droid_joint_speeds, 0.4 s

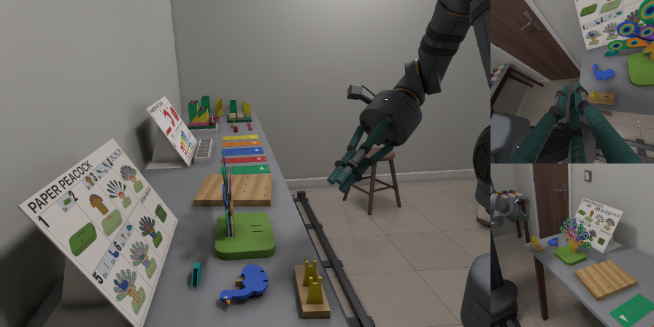R joints -28 30 20 125 17 94 -6, 361 274 241, -44 70 -56, 80 59 10, 14. Torso joints 724. Base. Camera -206 467 476, 95 -3 -32, -5 -100 -4

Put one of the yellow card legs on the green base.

[0.00, 0.00, 0.00, 0.00, 0.00, 0.00, 0.00, 0.89, 0.000, -0.030, 0.001, -0.038]
